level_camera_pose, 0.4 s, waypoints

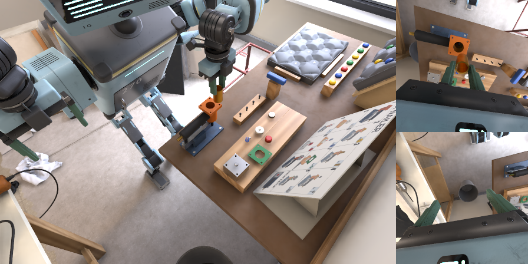R -343 405 289, 0 100 0, 70 0 72, 110. L 19 539 551, 0 100 0, 70 0 72, 31. Base. Camera 768, -7 82 57, 100 8 0
R414601322500600500570500572110 L505635388500600500570500572031 B500500500

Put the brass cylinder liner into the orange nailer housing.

L498639389499600500570500572022
